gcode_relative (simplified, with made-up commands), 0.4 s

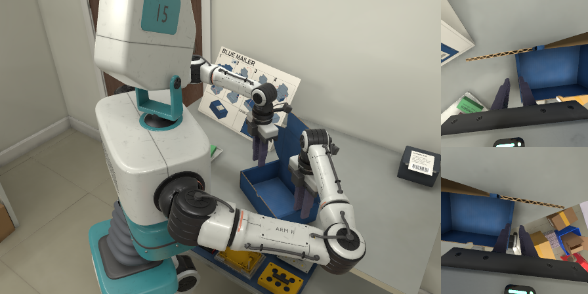R 434 -128 93, 0 0 -100, 0 -100 0, 26. L 435 132 91, 0 0 -100, 0 -100 0, 26. Base. Camera -132 -753 951, 34 72 -61, 91 -42 1

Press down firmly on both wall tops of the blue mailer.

T1 G91 G1 X0.1 Y-0.5 Z-18.5
T2 G91 G1 X0.1 Y0.3 Z-17.9 A-0.1 B0.2 C0.0 S26.0
